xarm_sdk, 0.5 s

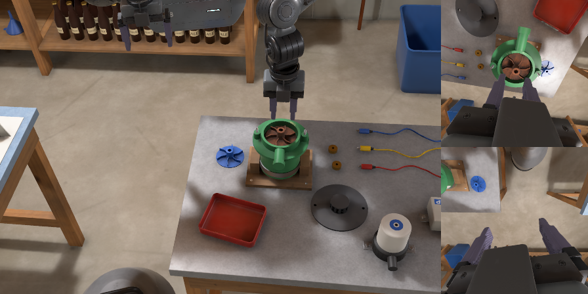R 299 -112 1158, 0 0 -100, 0 -100 0, 94. L 463 206 1024, 1 1 -100, -20 -98 -1, 36. Base. Camera 1409 34 1973, -67 1 -74, 8 100 -6
right.set_servo_cartesian([299.2, -112.1, 1157.8, -180.0, -0.1, -0.2])
right.set_gripper_position(850)
left.set_servo_cartesian([463.2, 205.7, 1024.2, -179.6, -0.3, -11.3])
left.set_gripper_position(330)
base.move(0.0, 0.0, 0.0)

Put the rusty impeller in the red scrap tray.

left.set_servo_cartesian([460.7, 203.0, 1009.2, -179.9, -0.1, -11.3])
base.move(0.0, 0.1, 0.0)
